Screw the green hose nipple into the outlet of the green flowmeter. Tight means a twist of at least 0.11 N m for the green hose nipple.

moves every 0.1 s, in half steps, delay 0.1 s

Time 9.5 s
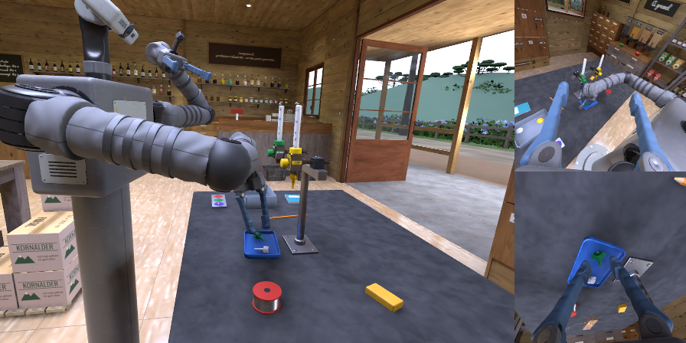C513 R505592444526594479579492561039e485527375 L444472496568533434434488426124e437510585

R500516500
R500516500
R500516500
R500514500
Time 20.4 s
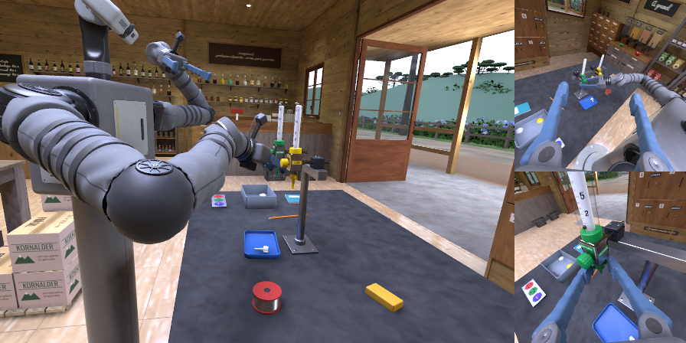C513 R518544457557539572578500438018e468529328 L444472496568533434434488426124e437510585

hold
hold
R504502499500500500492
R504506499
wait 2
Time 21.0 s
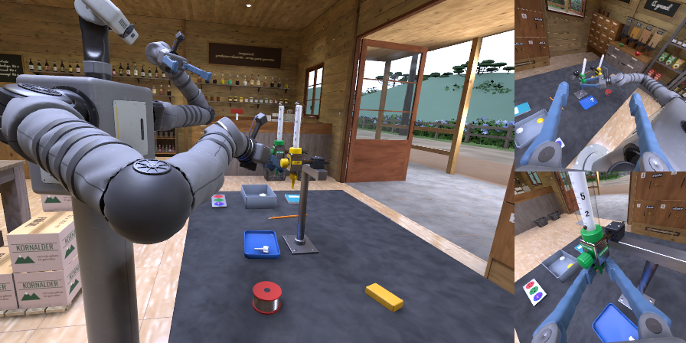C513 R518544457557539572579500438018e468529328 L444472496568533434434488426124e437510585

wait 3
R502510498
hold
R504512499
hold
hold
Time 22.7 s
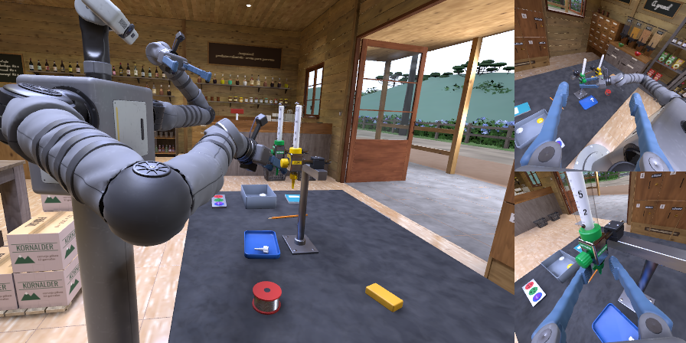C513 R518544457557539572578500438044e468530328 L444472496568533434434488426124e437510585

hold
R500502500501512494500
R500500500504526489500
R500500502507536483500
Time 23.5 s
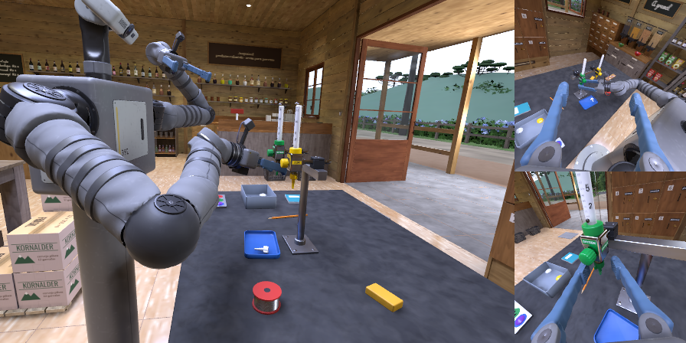C513 R518545457579527555558496419044e469546340 L444472496568533434434488426124e437510585

R502496498510544479500
R502496498510544479500
R502498498510546479500
R502498500510546479500
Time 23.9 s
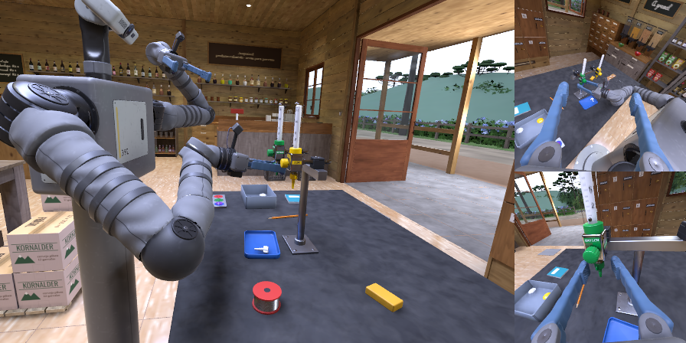C513 R519544457592515537538496407044e467560354 L444472496568533434434488426124e437509585

R500500500510546481500
R500500500510544481500
R498500498510542481500
R498498500507530485500
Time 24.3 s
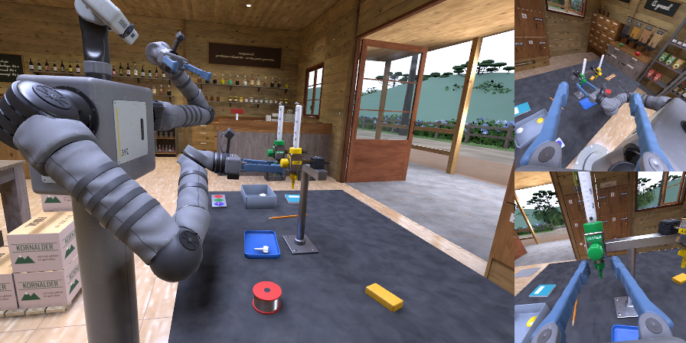C513 R519544457599504514514498401044e463571370 L444472496568533434434488426124e437509585

hold
hold
hold
hold
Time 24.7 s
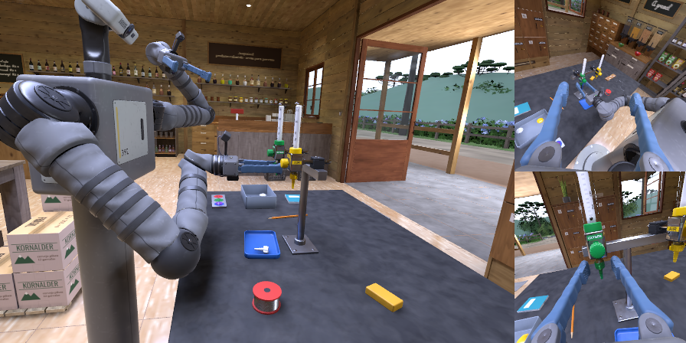C513 R519543457600500506506500400044e461573375 L444472496568533434434488426124e437510585

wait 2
R496498489
R490494478
R479494468
R474494465
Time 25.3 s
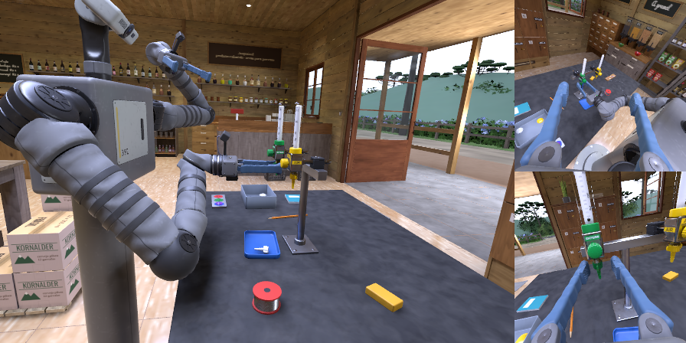C513 R518543454600500507507500400044e460574373 L444472496568533434434488426124e437510585

R480498464
R490498464
R505500464
R516500466
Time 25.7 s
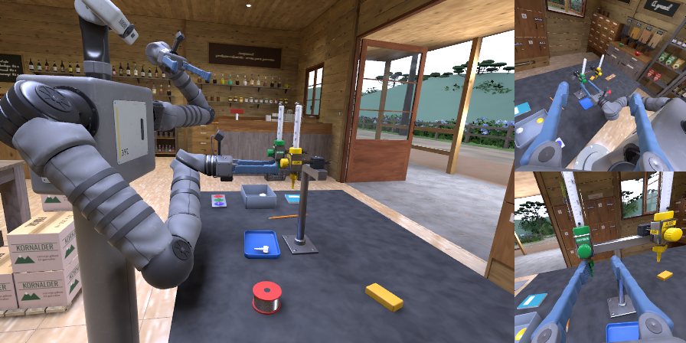C513 R515543449600500508508500400045e459575368 L444472497568533434434488426124e437510585

R527500472
R536500482
R538500495
R536502501
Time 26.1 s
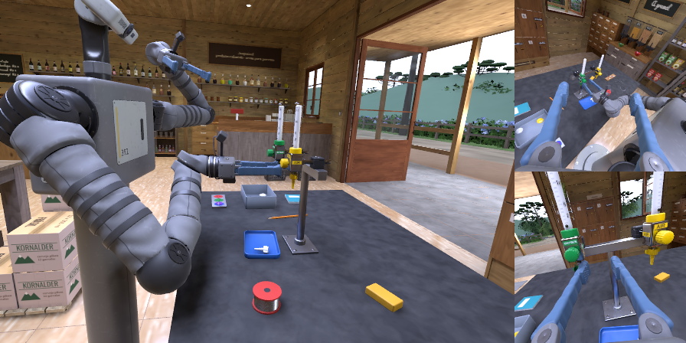C513 R518542445600500507507500400043e459573363 L444472496568533434434488426124e437510585

R530502493
R513502482
R470500484
R429500501
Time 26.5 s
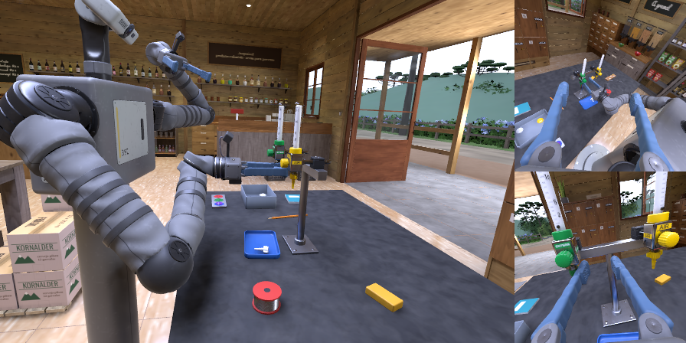C513 R521543443600500507507500400044e460572361 L444472497568533434434488426124e437510585

R424500551e478538573
R454500593e496524609
R521500595
R569500568
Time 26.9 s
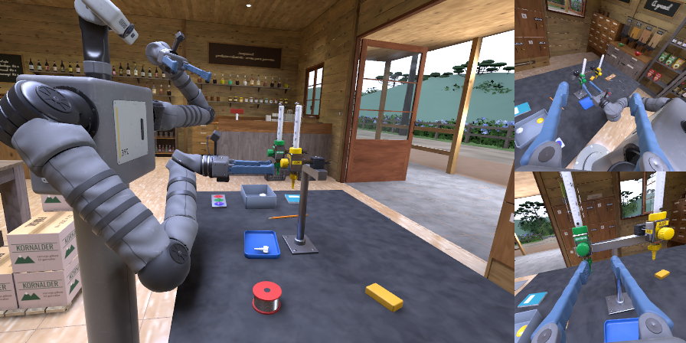C513 R513543454600500507507500400044e458576373 L444472496568533434434488426124e437509585

R554498516
R510500477
R473500460
R467500459
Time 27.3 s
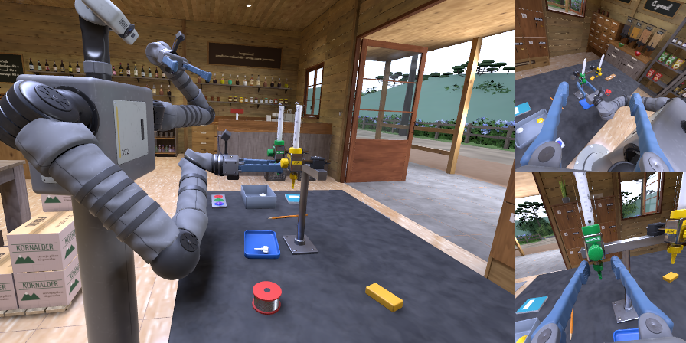C513 R517543454600500507507500400044e460574373 L444472496568533434434488426124e437510585

R480500464
R492500466
R506500467
R518500469
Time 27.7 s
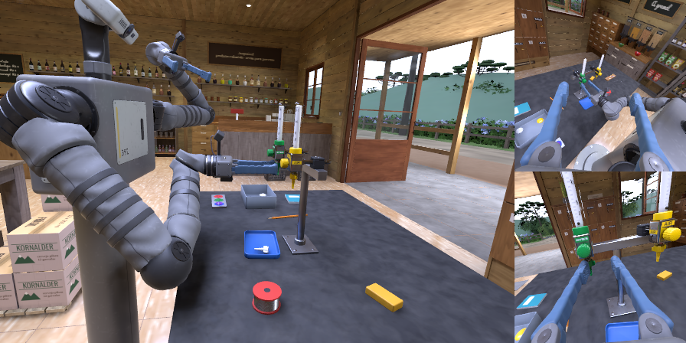C513 R515543449600500507507500400044e458575367 L444472496568533434434488426124e437510585

R527500476
R533500484
R538500495
R536500501
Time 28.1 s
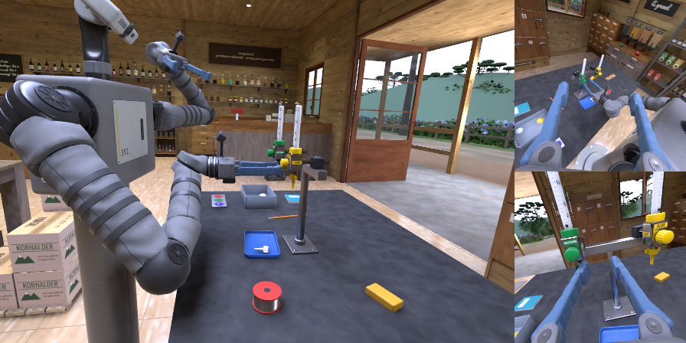C513 R518543445600500507507500400043e459573363 L444472496568533434434488426124e437510585

R530500491e515482486
R515500482
R472500485
R431500501
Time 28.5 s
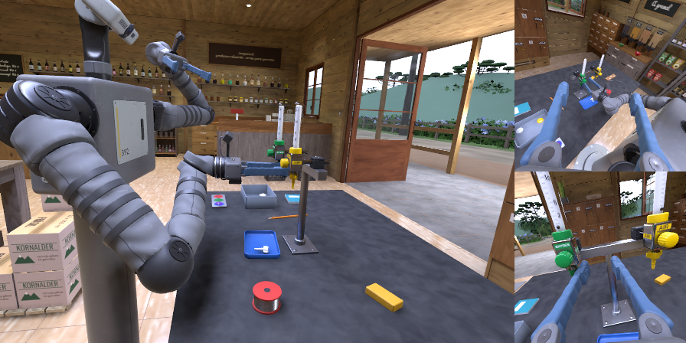C513 R521543443600500507507500400044e460571360 L444472496568533434434488426124e437510585

R424500551
R454500593
R521500595e521496595
R569500568e539468552
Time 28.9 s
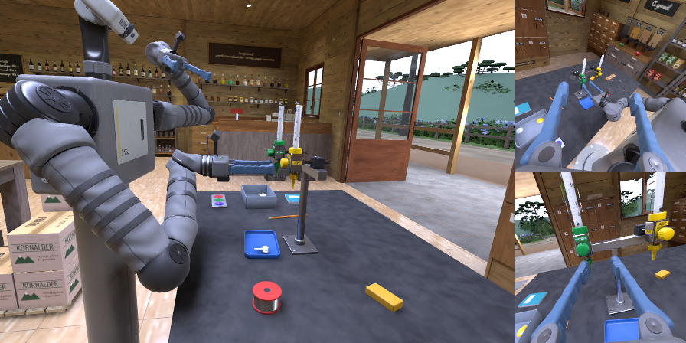C513 R513543454600500507507500400044e458576373 L444472496568533434434488426124e437509585

R554500516
R508500477
R473500460
R467500459
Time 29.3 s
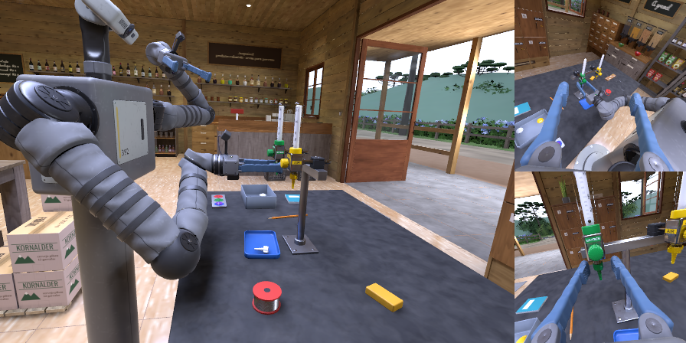C513 R517543454600500507507500400044e460574373 L444472496568533434434488426124e437510585

R480500464
R494500466
R506500467
R518500469
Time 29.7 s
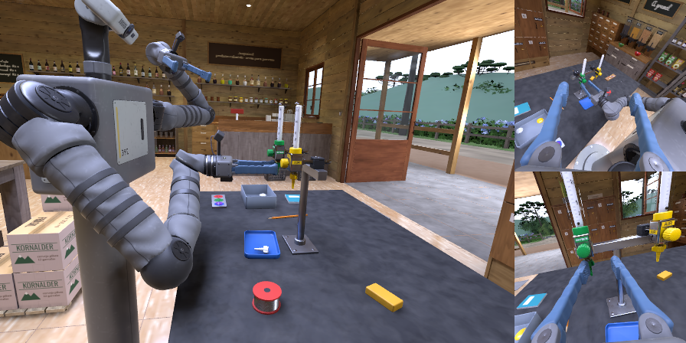C513 R515543449600500508508500400044e458575367 L444472496568533434434488426124e437510585

R527500474
R533500484
R538500495
R536500501
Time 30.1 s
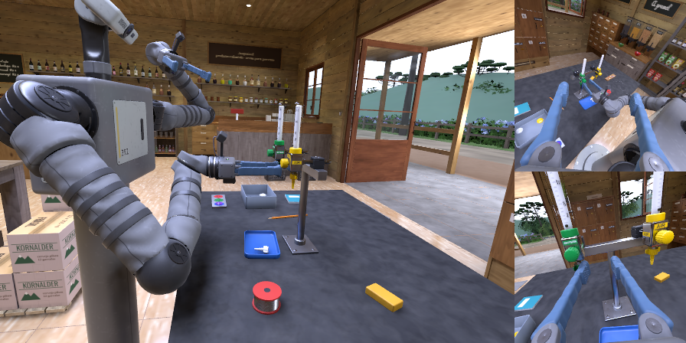C513 R518543445600500507507500400043e459573363 L444472496568533434434488426124e437510585

R530500491
R513500482
R472500485e489510492
R431500501e476530520
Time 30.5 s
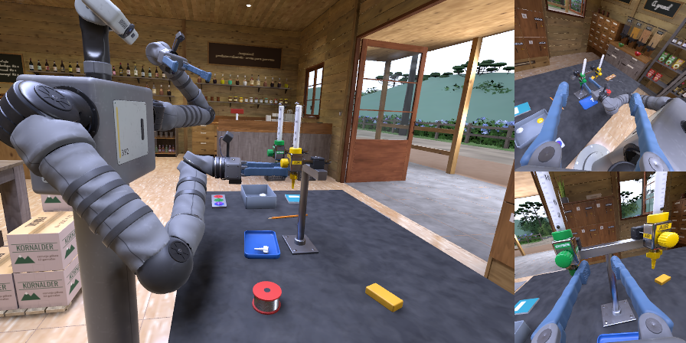C513 R521542443600500507507500400044e460572361 L444472497568533434434488426124e437510585

R424500551
R452500593
R508500589
R552500562
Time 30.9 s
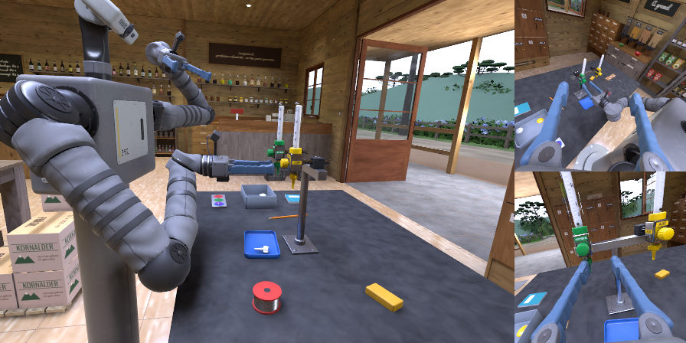C513 R512543453600500507507500400044e458576373 L444472497568533434434488426124e437509585

R556500527
hold
hold
hold
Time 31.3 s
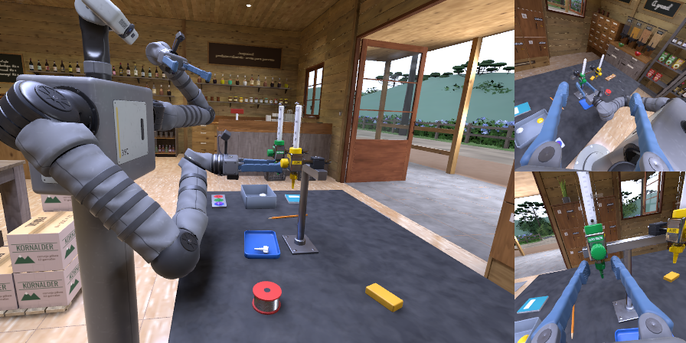C513 R519543457600500506506500400044e461574375 L444472496568533434434488426124e437510585

hold
hold
R498500491
R495500485
R488500479
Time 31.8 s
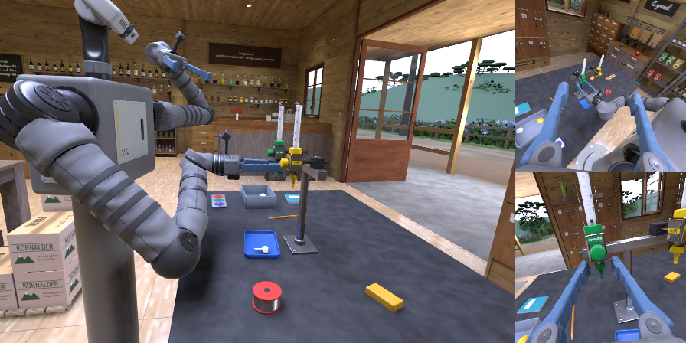C513 R519543456600500507507500400044e461574374 L444472496568533434434488426124e437510585

R482500478
R476500475
R476500473
R483500470
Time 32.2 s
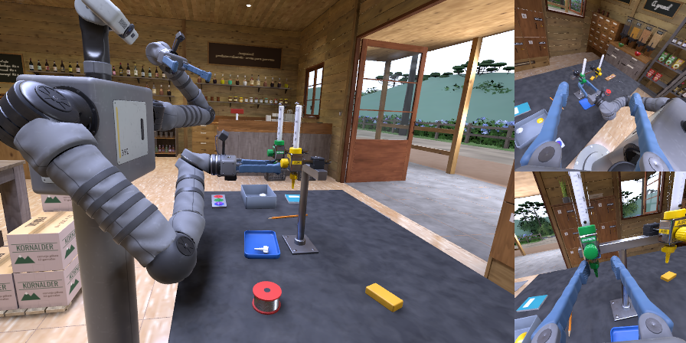C513 R516543453600500507507500400044e459575371 L444472496568533434434488426124e437510585

R494500466e498496469
R506500467
R518498469
R527500476
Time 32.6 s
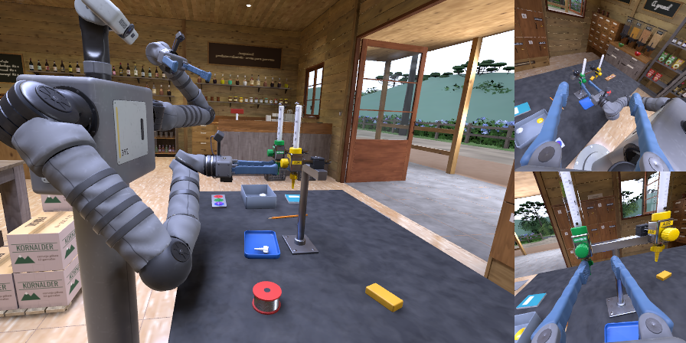C513 R515543448600500508508500400044e459574366 L444472496568533434434488426124e437510585

R533500484
R538500495
R536500501
R530500493
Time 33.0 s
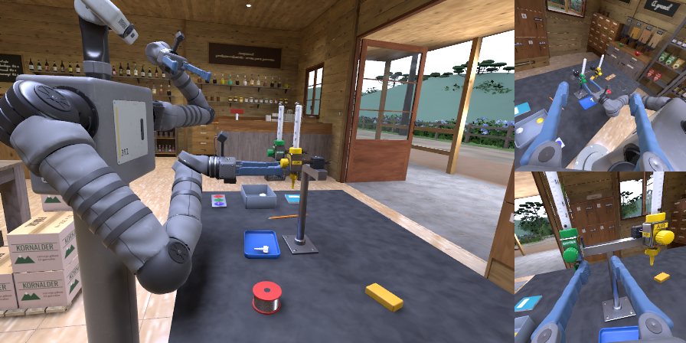C513 R519542445600500507507500400043e460572363 L444472496568533434434488426124e437510585

R511500482
R470502484
R429500501
R424500551
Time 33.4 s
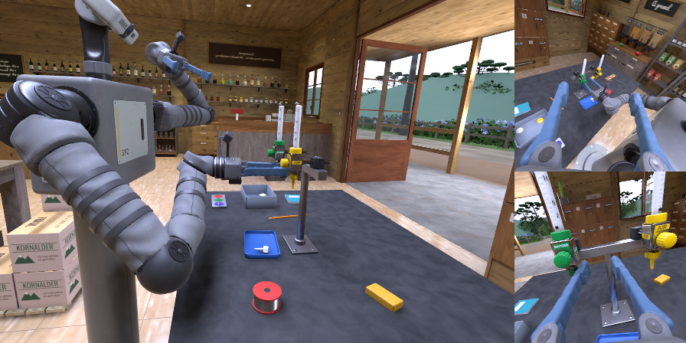C513 R520543443600500507507500400044e459573361 L444472496568533434434488426124e437510585

R454498593e494526611
R521500595e523492594
R569500568
R554500516
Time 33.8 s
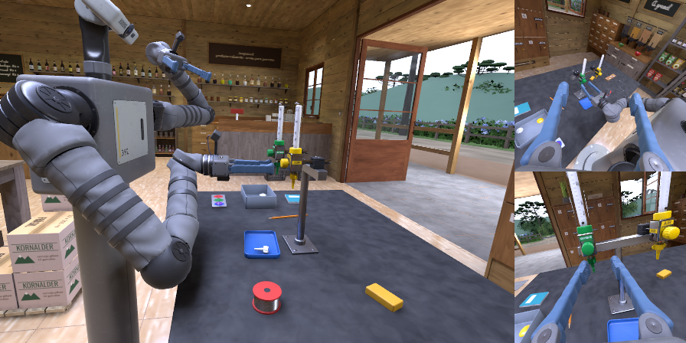C513 R514543455600500506506500400044e460575375 L444472497568533434434488426124e437509585

R510500479
R473500460
R467500459
R480500464
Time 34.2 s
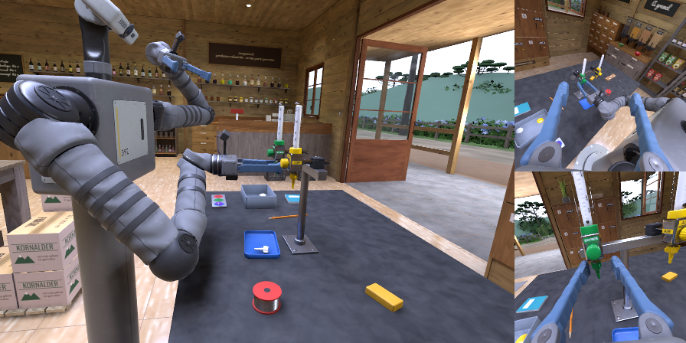C513 R517543453600500507507500400044e459575371 L444472496568533434434488426124e437510585

R494500466
R506500467
R516500468
R527500474
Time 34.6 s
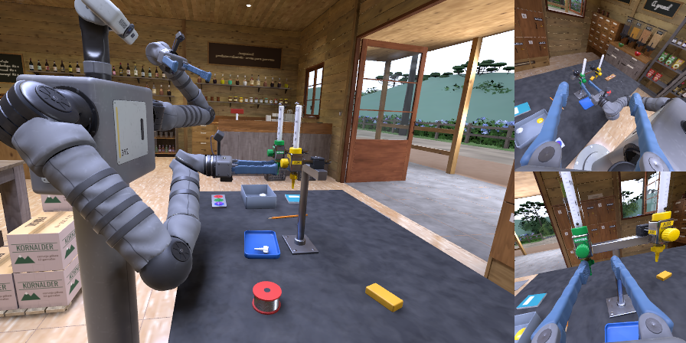C513 R515543448600500508508500400044e458575366 L444472496568533434434488426124e437510585

R533500484
R538500495
R536500501
R532502492
